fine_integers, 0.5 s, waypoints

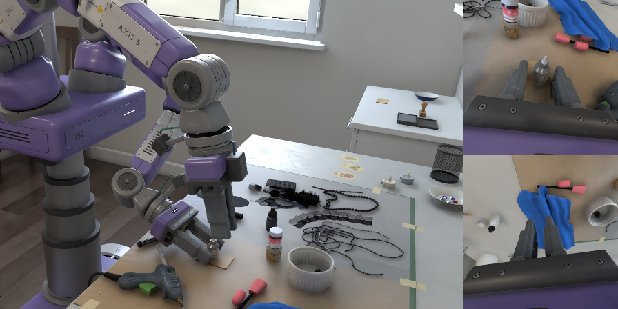R 604 -353 191, 23 -1 -97, -5 100 -2, 17. L 520 -188 22, 92 -10 -38, -10 -99 0, 42. Camera 803 -905 549, -31 87 -38, 93 35 6
60401,-35320,19128,-754,29138,-277,1654,52026,-18795,2195,25561,-1320,17196,4192

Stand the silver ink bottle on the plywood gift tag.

60400,-35325,19132,-752,29138,-278,1654,50610,-18713,11374,25561,-1330,17198,4192
